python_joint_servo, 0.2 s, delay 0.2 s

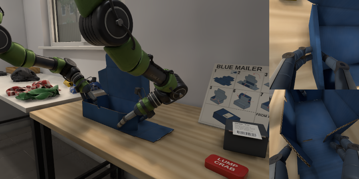R joints 4 16 47 36 -106 -21, 463 -87 38, 10 71 -70, 99 -9 5, 103, tips 0 -64 147, 12 62 147, -12 51 147. L joints 14 -8 84 55 -79 50, 454 183 44, 38 -18 -91, -10 -98 16, 9, tips 0 16 144, 12 -11 145, -12 -9 144. Torso joints 774. Base. Camera -72 -618 330, 70 68 -21, 70 -72 1
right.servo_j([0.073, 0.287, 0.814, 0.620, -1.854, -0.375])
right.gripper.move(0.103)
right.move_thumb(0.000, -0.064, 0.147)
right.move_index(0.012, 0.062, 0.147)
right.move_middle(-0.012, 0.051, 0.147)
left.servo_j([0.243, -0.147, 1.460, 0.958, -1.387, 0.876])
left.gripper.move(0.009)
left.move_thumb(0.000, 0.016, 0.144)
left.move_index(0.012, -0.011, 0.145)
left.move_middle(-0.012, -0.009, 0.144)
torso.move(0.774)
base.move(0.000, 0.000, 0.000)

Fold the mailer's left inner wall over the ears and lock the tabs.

right.servo_j([0.168, 0.257, 0.853, 0.545, -1.918, -0.462])
right.gripper.move(0.093)
right.move_thumb(0.000, -0.057, 0.147)
right.move_index(0.012, 0.057, 0.148)
right.move_middle(-0.012, 0.046, 0.147)
left.servo_j([0.243, -0.145, 1.457, 0.962, -1.393, 0.875])
left.gripper.move(0.000)
left.move_thumb(0.000, 0.001, 0.137)
left.move_index(0.012, 0.002, 0.139)
left.move_middle(-0.012, 0.000, 0.140)
